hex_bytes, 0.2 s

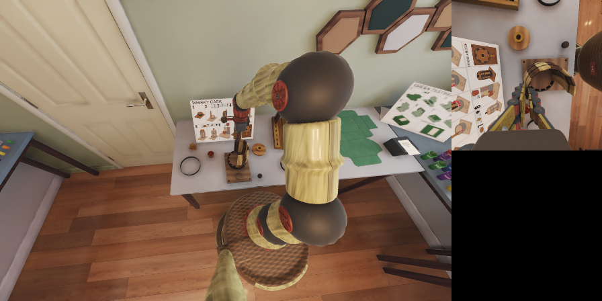R 70 724 501, -1 100 2, 10 2 -99, 6. Base. Camera 946, 0 87 50, 100 0 0

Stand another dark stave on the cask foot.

7FF7F381B7F87FA7E0FFF800800800
